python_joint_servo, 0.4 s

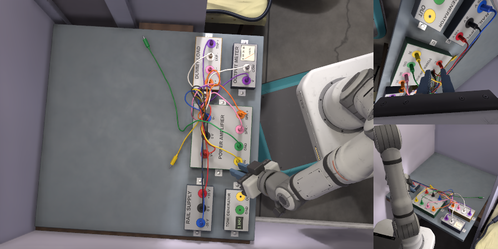R joints -34 16 143 106 -35 -3, 420 92 138, 43 -37 -82, 89 31 33, 21. Torso joints 507. Base. Camera 551 51 1427, -2 -9 -100, -96 27 -1
arm.servo_j([-0.586, 0.278, 2.487, 1.857, -0.611, -0.054])
arm.gripper.move(0.021)
torso.move(0.507)
base.move(0.000, 0.000, 0.000)

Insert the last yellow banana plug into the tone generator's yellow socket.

arm.servo_j([-0.277, 0.182, 2.494, 1.584, -0.227, 0.287])
